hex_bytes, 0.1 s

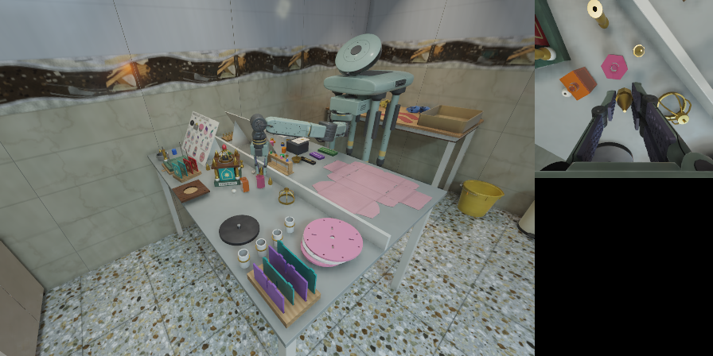R -53 540 993, 0 100 1, 99 0 -14, 23. Base. Camera 663, -2 51 86, 100 4 0

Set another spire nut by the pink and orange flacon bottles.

7D27F1915800800800E30800800800
